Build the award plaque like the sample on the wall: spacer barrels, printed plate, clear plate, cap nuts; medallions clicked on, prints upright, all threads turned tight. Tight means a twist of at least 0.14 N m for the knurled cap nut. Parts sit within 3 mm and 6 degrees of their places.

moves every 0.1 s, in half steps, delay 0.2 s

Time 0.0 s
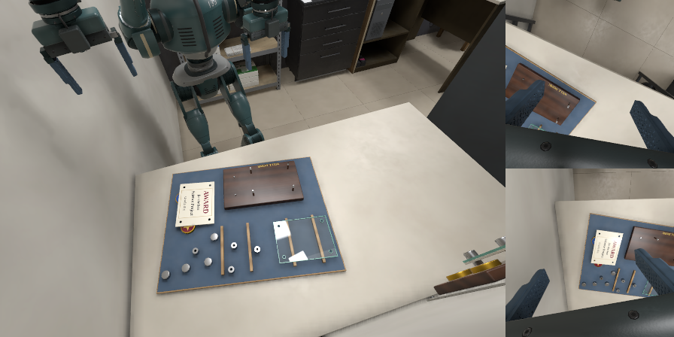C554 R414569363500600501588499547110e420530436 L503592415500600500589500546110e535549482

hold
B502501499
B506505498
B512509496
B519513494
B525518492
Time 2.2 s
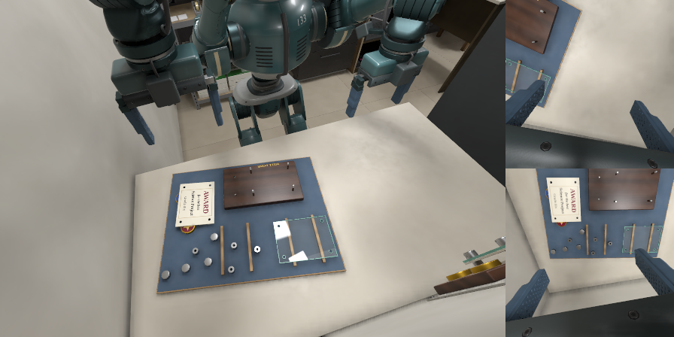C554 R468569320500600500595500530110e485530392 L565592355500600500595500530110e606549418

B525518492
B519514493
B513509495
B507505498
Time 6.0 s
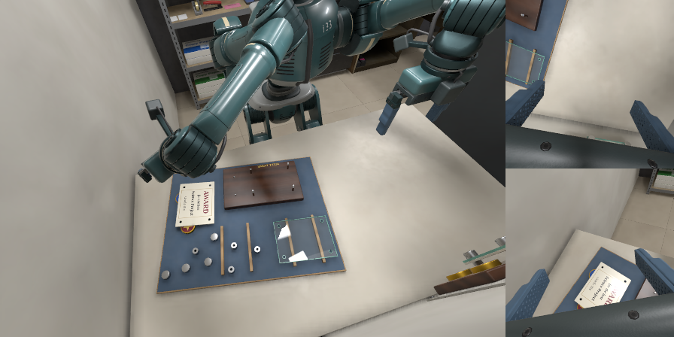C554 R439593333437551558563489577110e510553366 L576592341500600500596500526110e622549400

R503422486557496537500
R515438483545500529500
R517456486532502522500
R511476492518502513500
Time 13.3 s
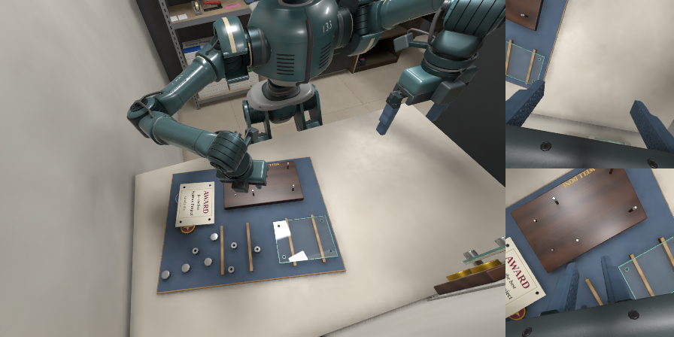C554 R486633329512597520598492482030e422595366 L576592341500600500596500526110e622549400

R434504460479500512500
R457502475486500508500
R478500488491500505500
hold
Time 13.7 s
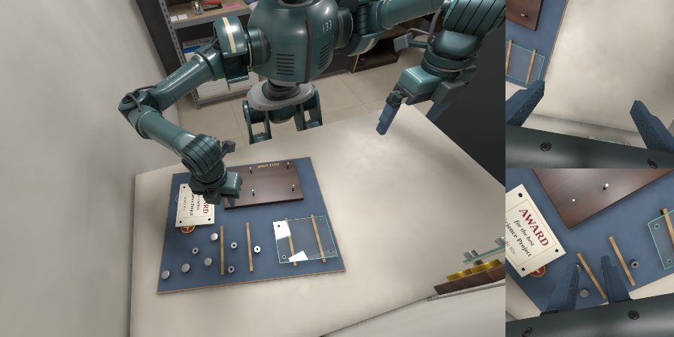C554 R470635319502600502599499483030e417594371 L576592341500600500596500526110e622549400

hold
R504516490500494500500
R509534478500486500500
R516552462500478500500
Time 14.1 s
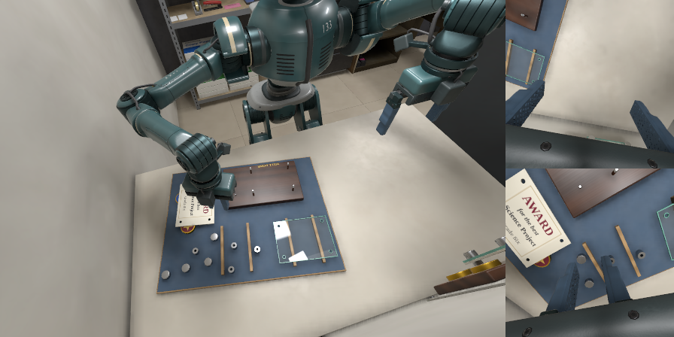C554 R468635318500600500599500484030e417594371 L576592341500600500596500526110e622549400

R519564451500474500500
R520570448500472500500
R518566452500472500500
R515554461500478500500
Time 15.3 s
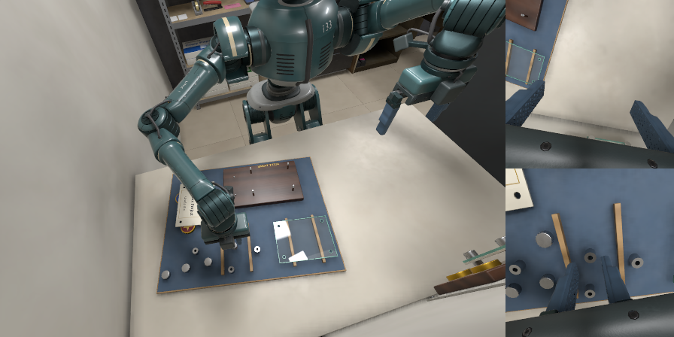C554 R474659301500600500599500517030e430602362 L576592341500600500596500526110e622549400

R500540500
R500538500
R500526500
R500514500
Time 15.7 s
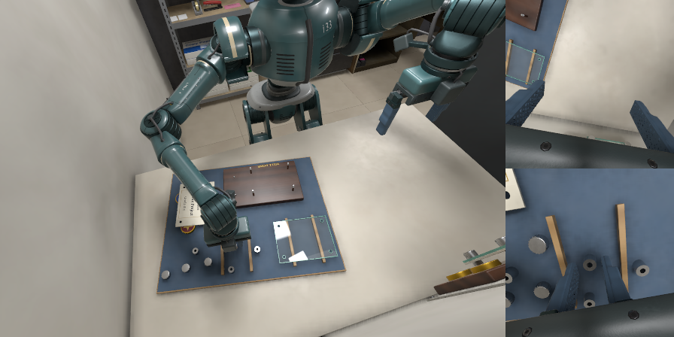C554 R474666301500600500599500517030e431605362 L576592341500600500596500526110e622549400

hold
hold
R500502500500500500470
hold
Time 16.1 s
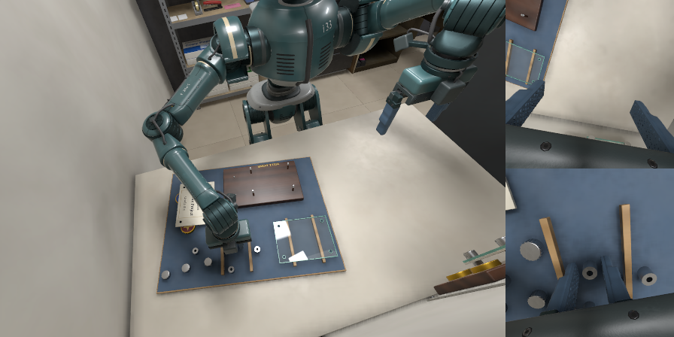C554 R474668301500600500599500517029e431606362 L576592341500600500596500526110e622549400

hold
hold
hold
hold
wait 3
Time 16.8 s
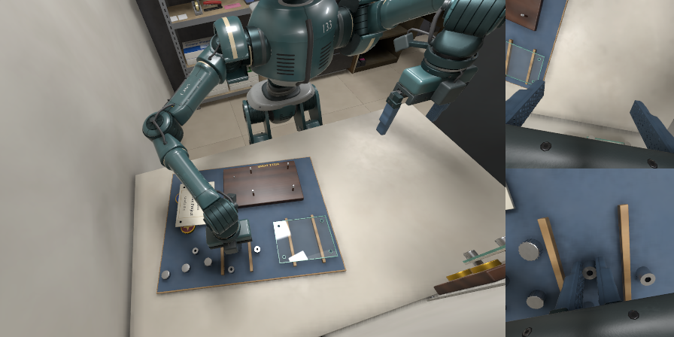C554 R475668301500600500599500517016e431606362 L576592341500600500596500526110e622549401

hold
R499498501
R499480501
R503456503
R509448521
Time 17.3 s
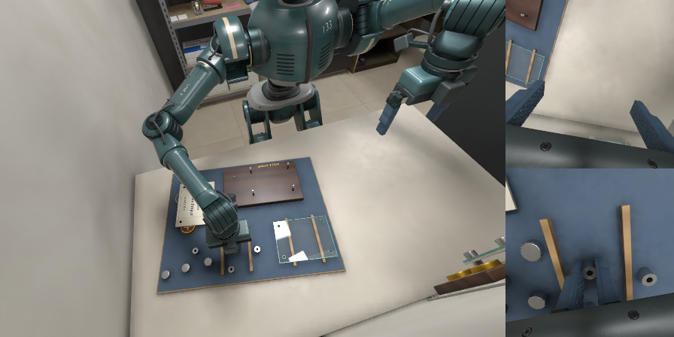C554 R474667301500600500599500517015e430605362 L576592341500600500596500526110e622549400

R517454547e476478512
R523468570e468482519
R529476583
R532480591
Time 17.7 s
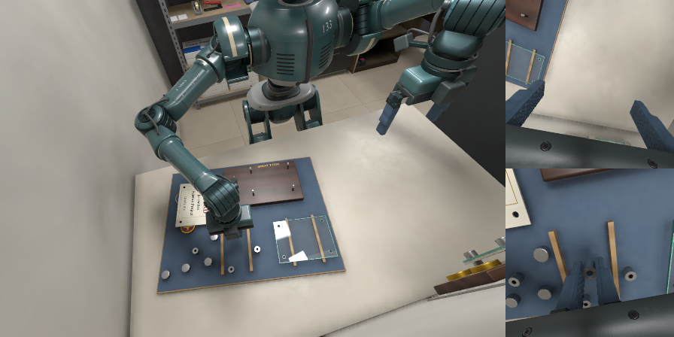C554 R478657311500600499599500517015e425601365 L576592341500600500596500526110e622548400

R531482590
R532482588
R531482584
R524486568
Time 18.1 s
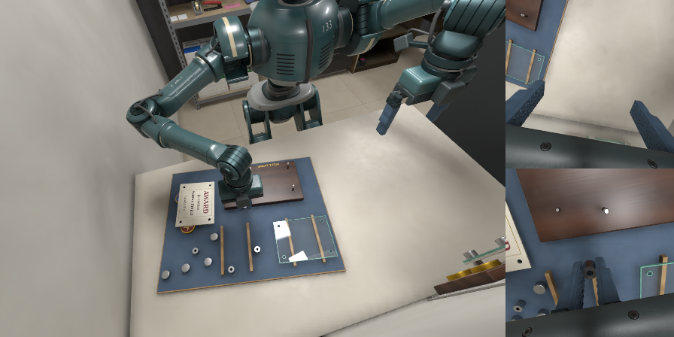C554 R484653328500600499599500517015e421600368 L576592341500600500596500526110e622548400

R516490548
R508496526
hold
hold
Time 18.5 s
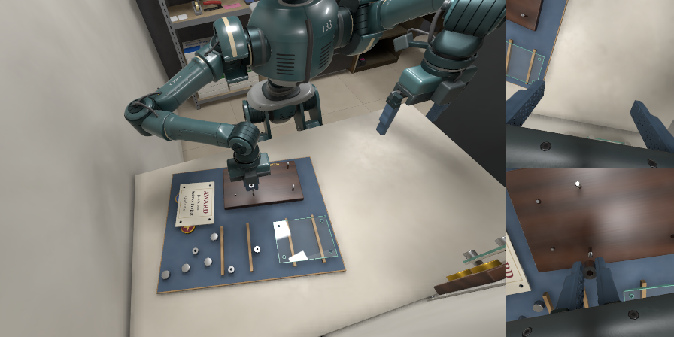C554 R489650342500600500599500517015e419599370 L576592341500600500596500526110e622548400

hold
R501508499
R501516499
R500520500
R500518500
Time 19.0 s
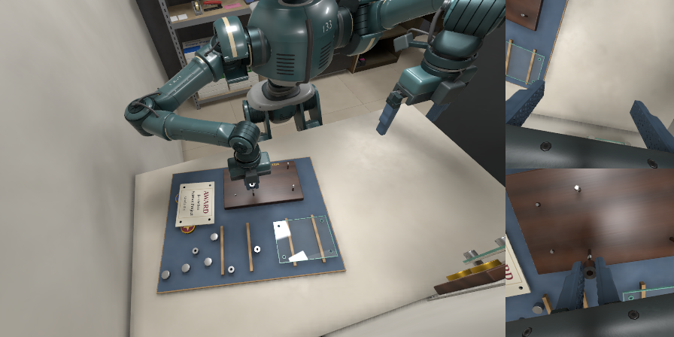C554 R489651342500600500599500517015e419600370 L576592341500600500596500526110e622548400

R499514499
R499510499
R500510500
R500510500
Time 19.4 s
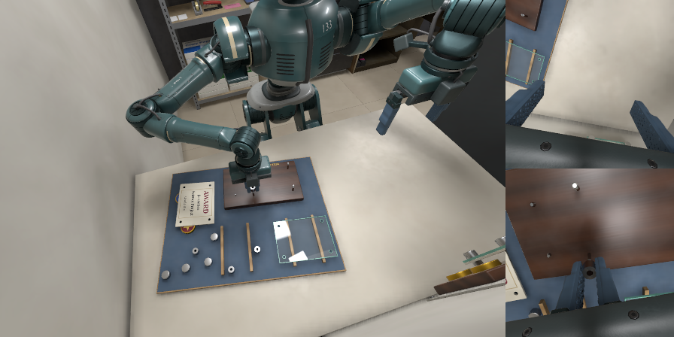C554 R489655341500600500599500517015e419601370 L576592341500600500596500526110e622548400

R500508500
R500508500
hold
hold
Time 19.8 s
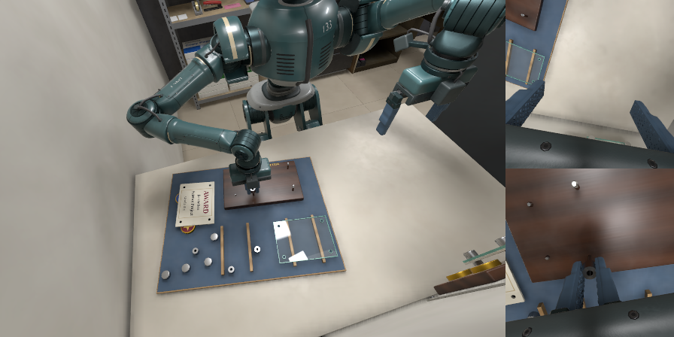C554 R489657341500600500599500517015e419602370 L576592341500600500596500526110e622548400

hold
R500512500
R500526500
R500528500
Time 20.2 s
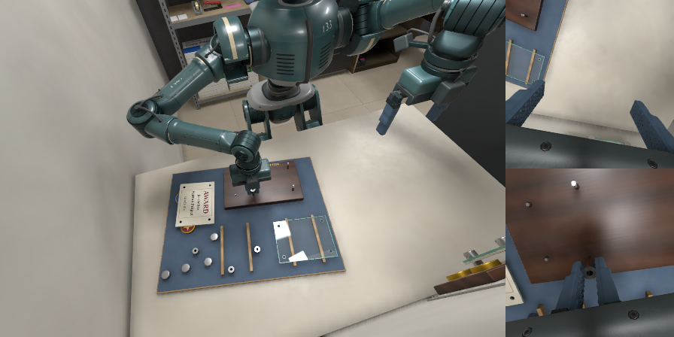C554 R489658341500600500599500517015e419602370 L576592341500600500596500526110e622548400

R500520500
R500512500
R500506500500500500513
R500504500
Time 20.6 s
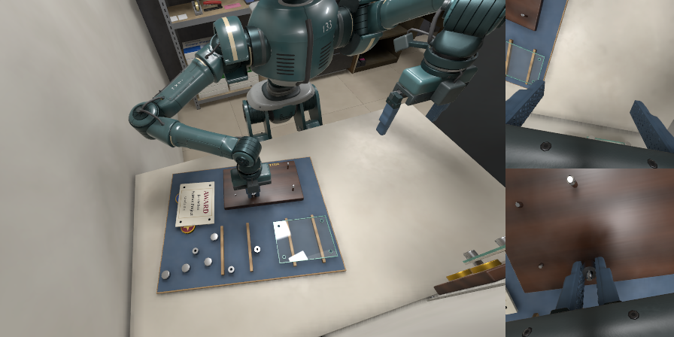C554 R489663341500600500599500517015e420604371 L576592341500600500596500526110e622548400

hold
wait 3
R501498501
R501486501
R500470500
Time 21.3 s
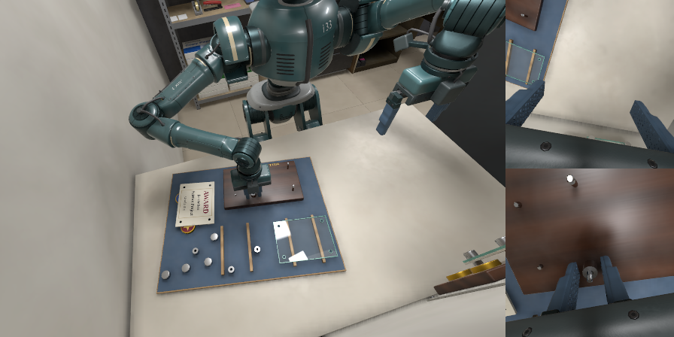C554 R489664341500600500599500517028e420604371 L576592341500600500596500526110e622548400

R499458499
R496454496500502500500
R476464475500506500500
R454476452500508500500
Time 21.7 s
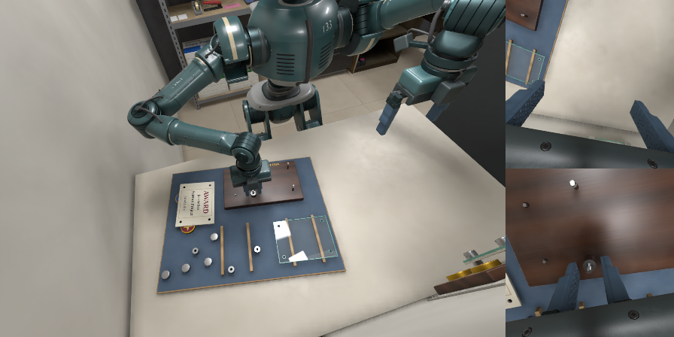C554 R489658341500600500599500517028e419602370 L576592341500600500596500526110e622548400

R438492435501512499500
R429502426500514500500
R428510425500514500500
R427514423500514500500
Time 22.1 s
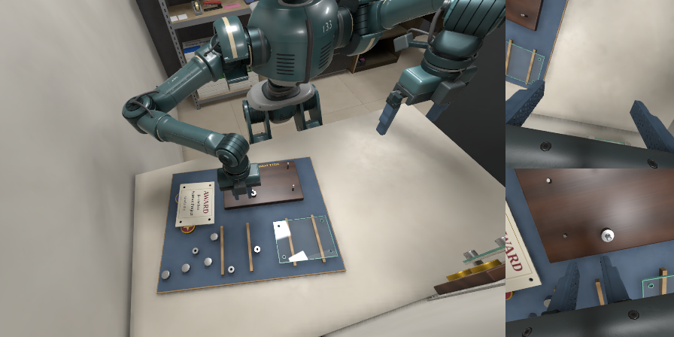C554 R480652332501600500599499511028e416599373 L576592341500600500596500526110e622548400

R428514425499514501500e503492494
R428514425499512501500e509496489
R430514423499512501500
R432514426499514501500
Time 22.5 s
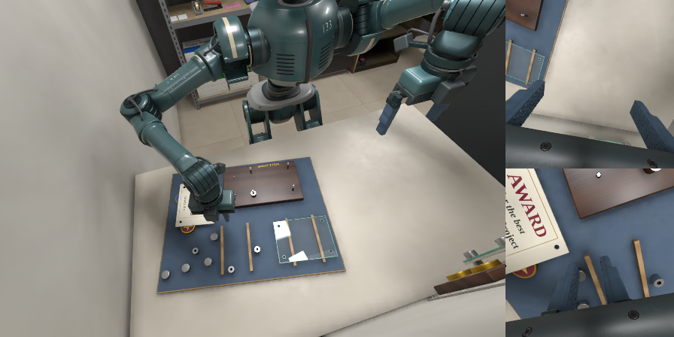C554 R463655316501600501600499500028e416598373 L576592341500600500596500526110e622549401

R446510441499512501500
R461508460500508500500
R479504478
hold
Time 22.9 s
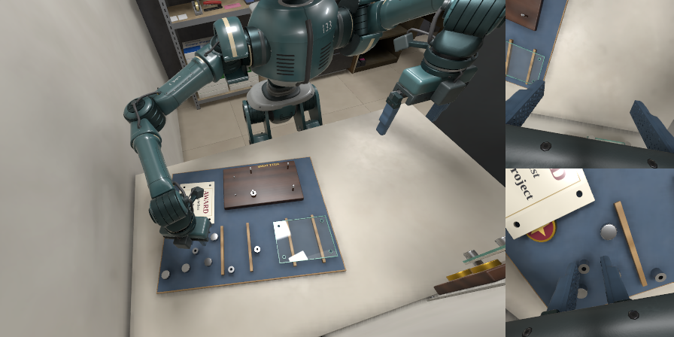C554 R449658301500600501600500490028e419599369 L576592341500600500596500526110e622549401

R501500499
R500500500499500501500
hold
hold
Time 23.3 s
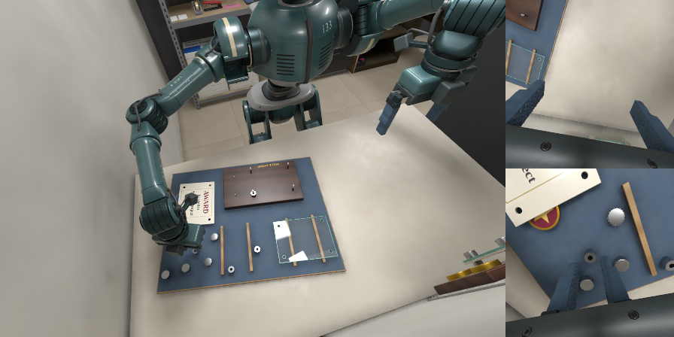C554 R446658298501600501599500489028e421599368 L576592341500600500596500526110e622549401

R501520499
R501538499
R500544500
R499538501
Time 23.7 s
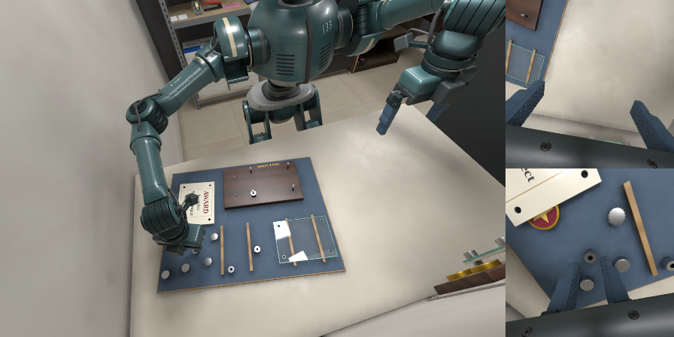C554 R446660298500600500599500489028e421600368 L576592341500600500596500526110e622549400

R500526500
R501514499
hold
hold
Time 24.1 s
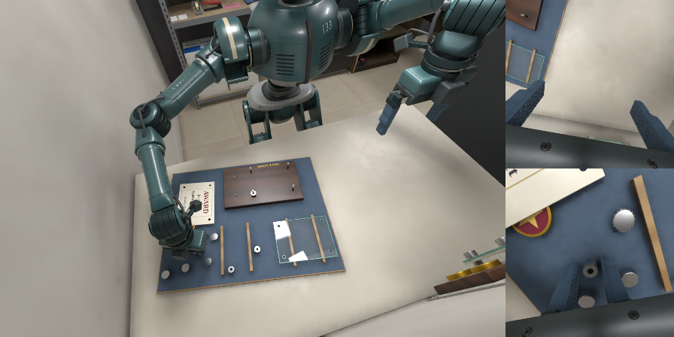C554 R446668298500600500599500489028e422603368 L576592341500600500596500526110e622549400

R501502501500500500472
hold
R499502501500500500500
hold
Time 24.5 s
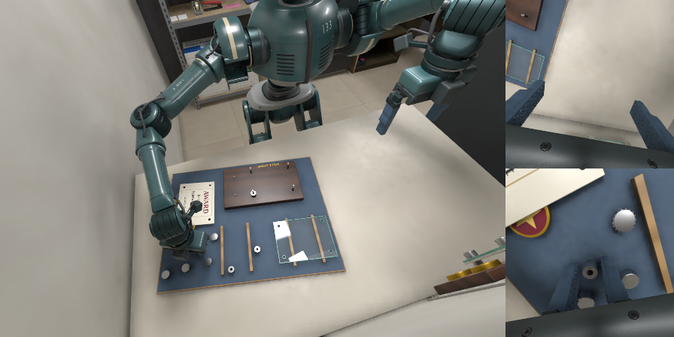C554 R446668298500600500599500489024e422603368 L576592341500600500596500526110e622549400

hold
hold
R497500500
R497480500
R501458504
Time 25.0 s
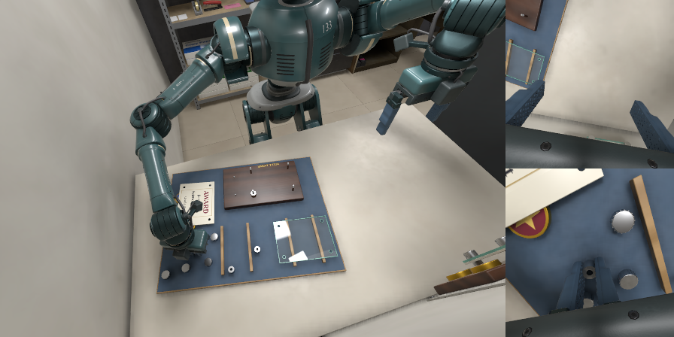C554 R446668298500600500599500489015e422603368 L576592341500600500596500526110e622549400

R516450523
R529458544
R540472565
R546484577
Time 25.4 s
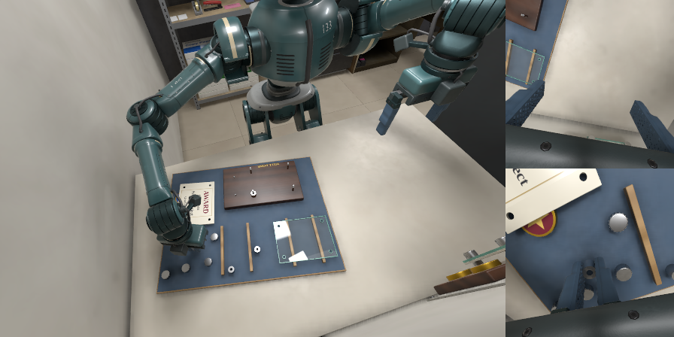C554 R449660301500600500599500489015e418600371 L576592341500600500596500526110e622549400

R550488585
R552488586
R552490586
R552490586
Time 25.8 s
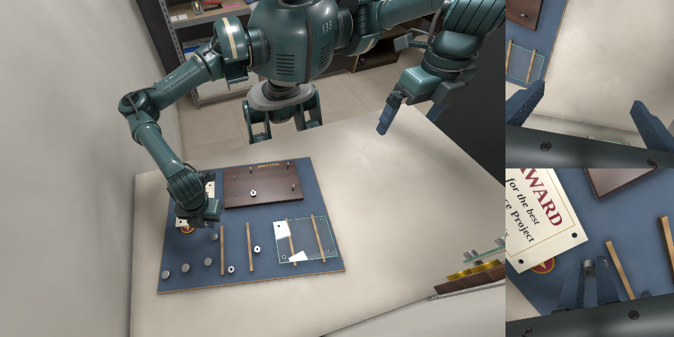C554 R457656316500600499599500489015e413598377 L576592341500600500596500526110e622549400

R552490586
R550490585
R550490585
R550490585
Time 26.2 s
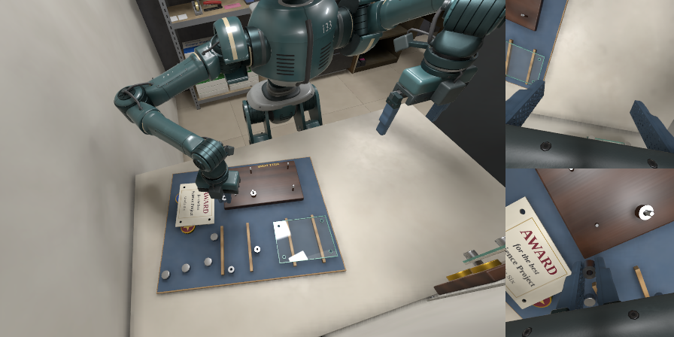C554 R470654337500600499599500489015e409597381 L576592341500600500596500526110e622549400

R549490583e509498489
R548490579
R538492563
R526494544
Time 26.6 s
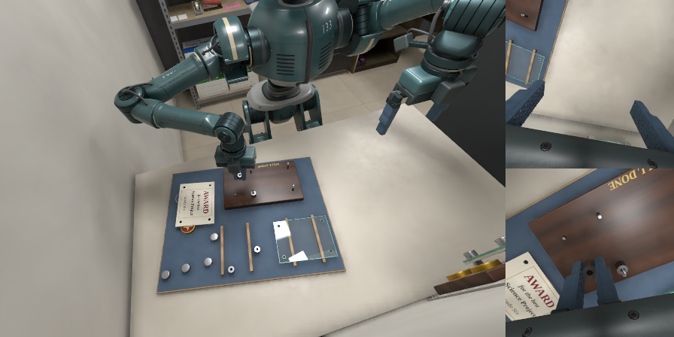C554 R480652354500600499599500489015e410597380 L576592341500600500597500526110e622548400

R514496523
hold
hold
hold
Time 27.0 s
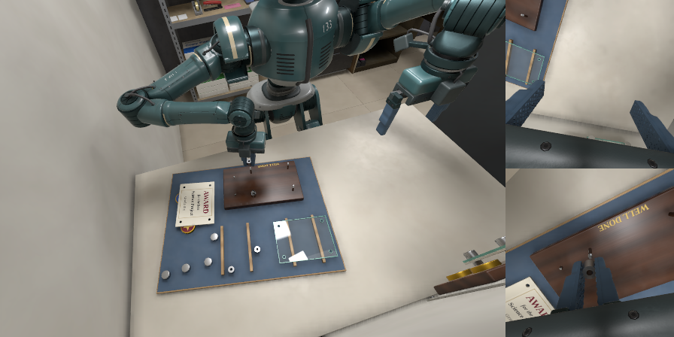C554 R486650364500600500599500488015e412598377 L576592341500600500596500526110e622548400

R500510497
R500518497
R500520500
R500518500
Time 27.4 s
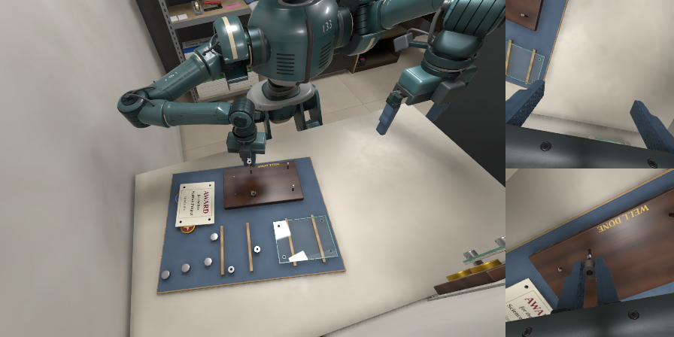C554 R487652364500600500599500489015e412599377 L576592341500600500596500526110e622548400

R500514500
R500510500
R500508500
R500510500
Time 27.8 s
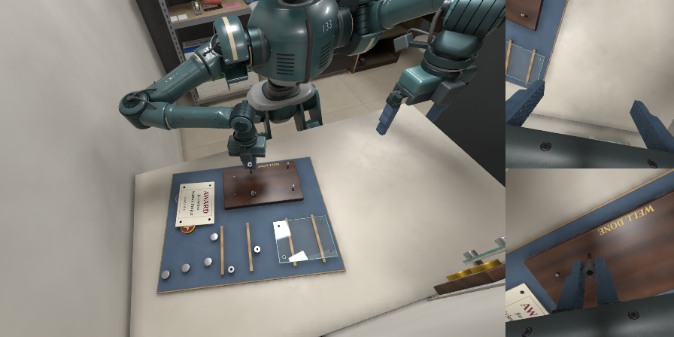C554 R487655364500600500599500489015e413600377 L576592341500600500596500526110e622548400

R500510500
R500508500
hold
hold
